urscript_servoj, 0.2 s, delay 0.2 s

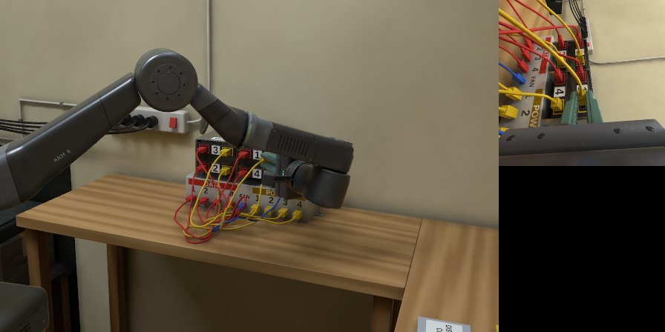R joints 63 68 39 86 104 -17, 537 -472 153, 75 67 0, 0 0 100, 12. Torso joints 360. Camera -706 -683 494, 94 19 -27, 20 -98 2
servoj([1.0999, 1.1872, 0.6761, 1.4965, 1.8181, -0.3042])
rq_move(227)
set_torso([0.360])

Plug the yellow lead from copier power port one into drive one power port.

servoj([1.0890, 1.1996, 0.6492, 1.5052, 1.8016, -0.2869])
rq_move(255)
